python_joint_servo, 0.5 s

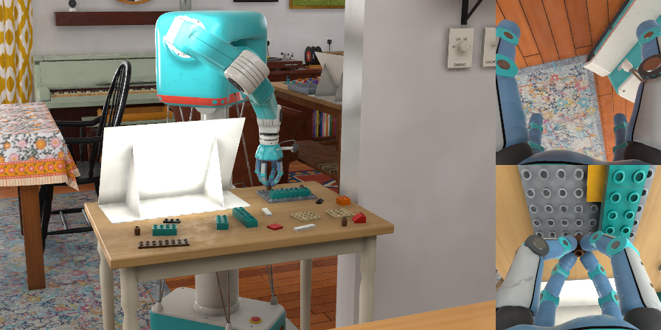R joints 67 43 -108 120 -127 61 16, 274 -178 787, 0 0 -100, -5 -100 0, 10, tips 0 -11 122, 12 0 123, 0 12 122, -11 0 123. L joints -39 6 3 48 62 -14 98, -131 349 476, 7 -3 -100, 97 -22 8, 126, tips 0 73 123, 73 0 123, 0 -73 123, -73 0 123. Torso joints 512. Base. Camera 1049 -2121 1339, -39 89 -23, 92 40 0
right.servo_j([1.169, 0.749, -1.883, 2.096, -2.213, 1.071, 0.278])
right.gripper.move(0.010)
right.move_thumb(0.000, -0.011, 0.122)
right.move_index(0.012, 0.000, 0.123)
right.move_middle(0.000, 0.012, 0.122)
right.move_ring(-0.011, 0.000, 0.123)
left.servo_j([-0.678, 0.108, 0.045, 0.840, 1.079, -0.249, 1.709])
left.gripper.move(0.126)
left.move_thumb(0.000, 0.073, 0.123)
left.move_index(0.073, 0.000, 0.123)
left.move_middle(0.000, -0.073, 0.123)
left.move_ring(-0.073, 0.000, 0.123)
torso.move(0.512)
base.move(0.000, 0.000, 0.000)

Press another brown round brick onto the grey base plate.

right.servo_j([1.156, 0.737, -1.894, 2.075, -2.229, 1.057, 0.279])
right.gripper.move(0.000)
right.move_thumb(0.000, 0.001, 0.116)
right.move_index(-0.007, 0.000, 0.111)
right.move_middle(0.000, -0.006, 0.111)
right.move_ring(0.008, 0.000, 0.111)
left.servo_j([-0.676, 0.110, 0.043, 0.836, 1.087, -0.247, 1.704])
